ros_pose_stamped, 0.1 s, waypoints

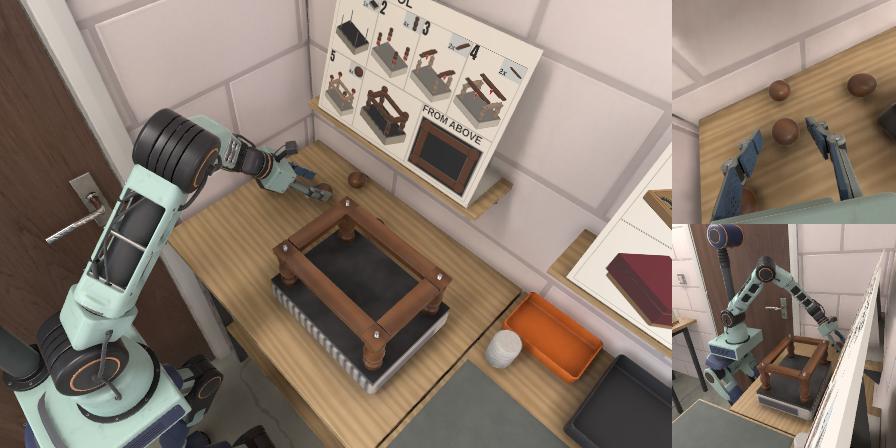R 640 151 56, 69 -17 -70, -24 -97 1, 74. Base. Camera 130 -486 924, 42 46 -79, 73 -68 -1
pose: {position: {x: 0.6399, y: 0.1505, z: 0.0556}, orientation: {x: 0.917, y: -0.111, z: 0.381, w: 0.049}}
gripper: {position: 0.0743}
base: {forward: 0.0000, left: 0.0000, turn_left: 0.000}

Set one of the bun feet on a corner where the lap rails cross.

pose: {position: {x: 0.6457, y: 0.1498, z: 0.0444}, orientation: {x: 0.916, y: -0.110, z: 0.382, w: 0.048}}
base: {forward: -0.0001, left: -0.0001, turn_left: 0.000}
